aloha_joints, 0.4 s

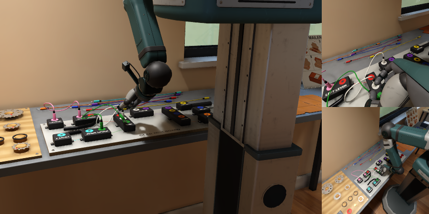R joints 77 89 124 -83 68, 179 -338 82, 65 -32 -69, -57 -81 -16, 7, tips 18 31 106, 18 63 108, 7 43 74. Torso joints 897. Base. Camera 347 693 426, -27 -91 -31, -96 28 2
[1.337, 1.548, 2.172, -1.443, 1.188, 0.08, 0.018, 0.031, 0.106, 0.018, 0.063, 0.108, 0.007, 0.043, 0.074, 0.897, 0.000, 0.000, 0.000]

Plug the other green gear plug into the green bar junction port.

[1.330, 1.578, 2.132, -1.438, 1.196, 0.08, 0.018, 0.031, 0.106, 0.018, 0.063, 0.108, 0.007, 0.043, 0.074, 0.897, 0.000, 0.000, 0.000]
